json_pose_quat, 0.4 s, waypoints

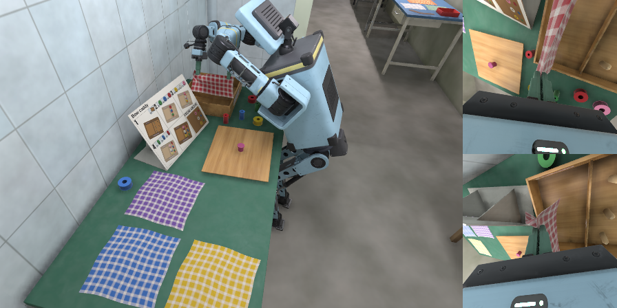R 590 22 221, -6 37 -92, 13 -92 -38, 2. L 414 -6 221, -5 37 -93, 15 -91 -37, 2. Base. Camera -92 1253 912, 26 -68 -68, -93 -38 3
{"right": {"position": [0.590, 0.022, 0.221], "rotation": [0.193, -0.978, -0.072, 0.018], "gripper": 0.002}, "left": {"position": [0.414, -0.006, 0.221], "rotation": [0.190, -0.978, -0.080, 0.012], "gripper": 0.002}, "base": [0.000, 0.000, 0.000]}

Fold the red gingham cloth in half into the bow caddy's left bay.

{"right": {"position": [0.597, 0.020, 0.218], "rotation": [0.193, -0.978, -0.071, 0.017], "gripper": 0.001}, "left": {"position": [0.420, -0.007, 0.218], "rotation": [0.190, -0.978, -0.080, 0.013], "gripper": 0.000}}
